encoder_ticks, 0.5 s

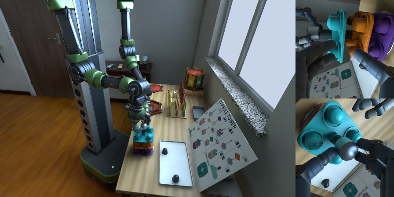R joints -3 2 93 -15 -97 -82, 484 -173 183, 6 42 -91, 10 90 42, 28, tips 0 -20 145, 12 27 146, -12 22 146. L joints -27 -7 68 42 -31 -63, 435 -85 117, 51 -85 -15, -8 13 -99, 27, tips 0 23 146, 12 -22 147, -12 -22 146. Torso joints 792. Base. Camera 809 -675 722, -44 73 -53, 85 53 3
2017,2074,3109,1877,943,1111,28,0,-20,145,12,27,146,-12,22,146,1741,1970,2823,2531,1691,1330,27,0,23,146,12,-22,147,-12,-22,146,792,0,0,2048

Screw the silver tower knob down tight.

1966,2029,3156,2032,793,1990,12,0,-11,143,12,22,145,-12,18,145,1743,1972,2820,2532,1690,1328,28,0,23,146,12,-22,147,-12,-22,146,792,0,0,2048
